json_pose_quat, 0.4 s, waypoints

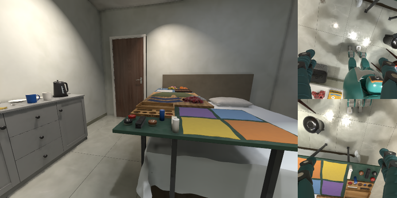R 403 -165 1234, 2 0 -100, 0 100 0, 126, tips 0 -75 146, 12 74 147, -12 74 147. L 394 182 1253, 2 0 -100, 0 -100 0, 126, tips 0 75 145, 12 -74 147, -12 -74 147. Base. Head -1 11. Camera 201 -2 1078, 98 -2 -19, -2 -100 0
{"right": {"position": [0.403, -0.165, 1.234], "rotation": [0.010, 0.000, 1.000, 0.000], "gripper": 0.126, "thumb": [0.000, -0.075, 0.146], "index": [0.012, 0.074, 0.147], "middle": [-0.012, 0.074, 0.147]}, "left": {"position": [0.394, 0.182, 1.253], "rotation": [0.001, 1.000, 0.000, 0.008], "gripper": 0.126, "thumb": [0.000, 0.075, 0.145], "index": [0.012, -0.074, 0.147], "middle": [-0.012, -0.074, 0.147]}, "base": [0.000, 0.000, 0.000], "head": [-0.017, 0.189]}

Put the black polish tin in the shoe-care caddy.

{"right": {"position": [0.408, -0.165, 1.235], "rotation": [0.003, 0.000, 1.000, 0.000]}, "left": {"position": [0.399, 0.182, 1.255], "rotation": [0.000, 1.000, 0.000, 0.000]}}
